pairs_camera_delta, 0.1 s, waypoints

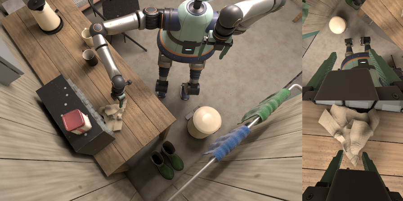R -202 14 1180, -16 47 87, -63 -72 27, 46. L 254 -193 825, 2 32 95, -99 -9 5, 80. Camera 1224, -2 -32 -95

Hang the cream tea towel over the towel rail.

R: position x=-1 y=+2 z=+0 rotation rx=-0.3 ry=-0.3 rz=+0.1 grip=-16
